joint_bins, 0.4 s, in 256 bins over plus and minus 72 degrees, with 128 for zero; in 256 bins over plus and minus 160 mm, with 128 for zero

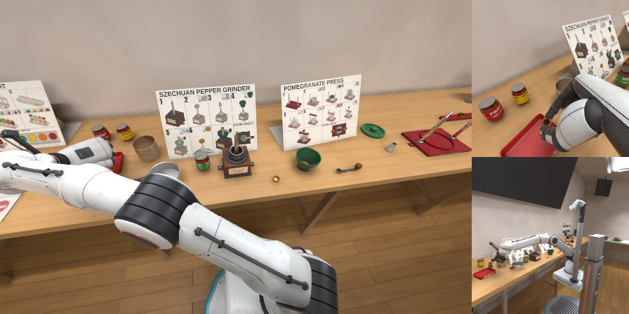R joints -72 50 53 -81 90 123, 504 687 909, 49 41 -76, 65 -76 0, 5, tips 22 48 176, 23 84 177, 9 64 89, -15 61 80, -31 59 72. Torso joints 361. Base. Head -1 48. Camera 20 159 1426, 67 -1 -74, -2 -100 0

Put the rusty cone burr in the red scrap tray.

128 132 122 129 128 126 0 128 128 128 128 128 128 128 128 128 128 128 128 128 128 128 128 128 128 128 128 128
